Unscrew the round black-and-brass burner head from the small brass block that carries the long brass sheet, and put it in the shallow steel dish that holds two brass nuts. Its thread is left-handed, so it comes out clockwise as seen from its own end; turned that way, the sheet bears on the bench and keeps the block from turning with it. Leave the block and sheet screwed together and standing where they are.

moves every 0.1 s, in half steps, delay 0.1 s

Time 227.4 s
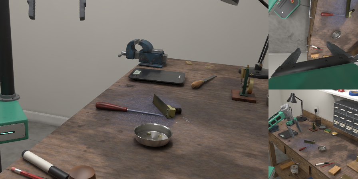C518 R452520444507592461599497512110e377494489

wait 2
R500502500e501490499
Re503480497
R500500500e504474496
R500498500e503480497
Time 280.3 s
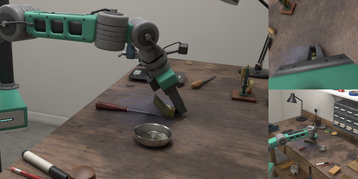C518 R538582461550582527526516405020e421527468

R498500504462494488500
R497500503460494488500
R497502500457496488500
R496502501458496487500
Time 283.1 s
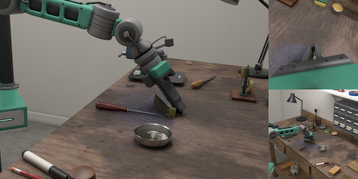C518 R538582462562578493532467411016e407510487

R501500499508502503500
R501500499526506508500
R500500497538506512500
R500498497540506512500
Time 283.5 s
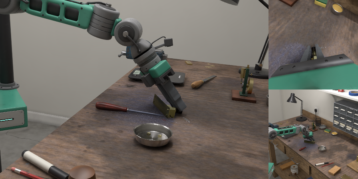C518 R538582462560580495532470410020e408511486

R500498497540506512500
R500500497540506512500
R500502497539504510500
R499500499536504510480
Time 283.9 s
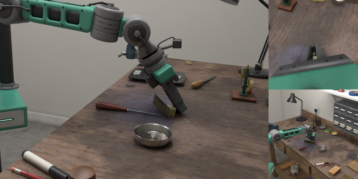C518 R539582461554583514528498404020e415517476

R499500499524502508500
hold
R500500503492498497500e488470516
R500500503475496490500
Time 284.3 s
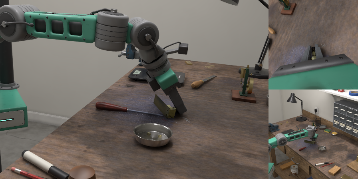C518 R538582461550582527526515405017e421527468

R497500506464494487500
R497500503460494488500
R499500501458494489500
R499500501458494489500
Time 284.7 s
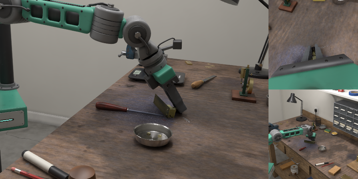C518 R539582461555582512530494405016e413515478

R497500503461496487500
R496500501465496488510
R497500500475498493504
hold
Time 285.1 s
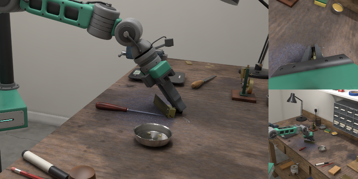C518 R538582462561579495532470410016e408509487

R500500500508502503500
R500502500526504508500
R502500496538506512500
R500500497540506512500
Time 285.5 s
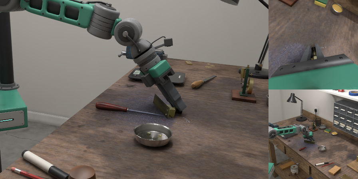C518 R538582462560579494531470410020e408509486

R500498497542506513500
R500498497540504512500
R500500497540504512500
R499502499536504510500
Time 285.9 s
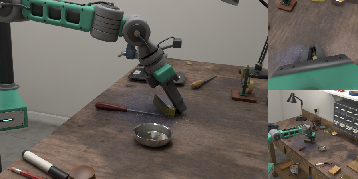C518 R539582461554583514528498404020e415516476

R497502497522502507500
R497502500
hold
hold
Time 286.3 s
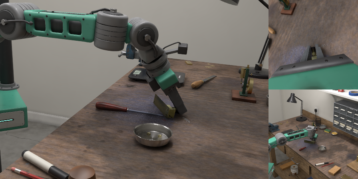C518 R538582461550582527526515405020e420526468

hold
R500500500503500500480
hold
R503500500489498497500
R501498501474496492500
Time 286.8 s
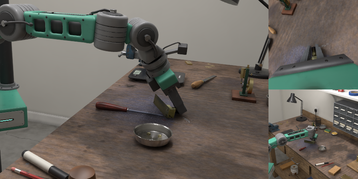C518 R538582461550582528526516405018e420526468

R497498506462494488500
R496498501460494488500
R496500501458496487500
R499500501458496487500
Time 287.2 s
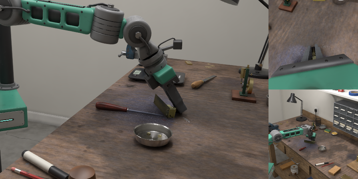C518 R538582461555583512530494405016e413516478

R497500503461496490500
R499500501465496491510
R497500500475498493504
hold
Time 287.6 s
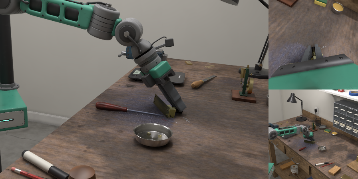C518 R538582462561579493532467411016e408510487

R500500497508502503500
R501498499526504508500
R502500496538506512500
R500500497540506512500
